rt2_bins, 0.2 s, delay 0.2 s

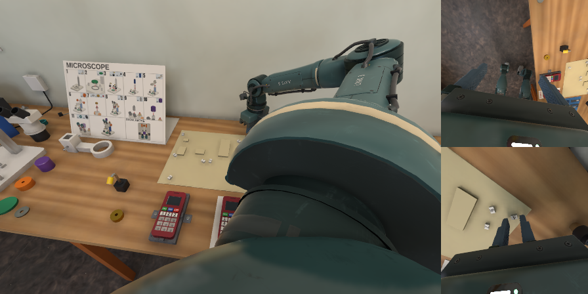R 283 -621 816, 0 0 -100, -27 -96 0, 23. L 471 96 1120, 0 0 -100, 0 -100 0, 110. Base. Head -57 43. Camera 75 -69 1288, 40 -61 -68, -84 -55 0

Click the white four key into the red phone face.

0 128 128 123 128 128 129 202 128 128 128 128 128 128 0 128 128 128 128 128
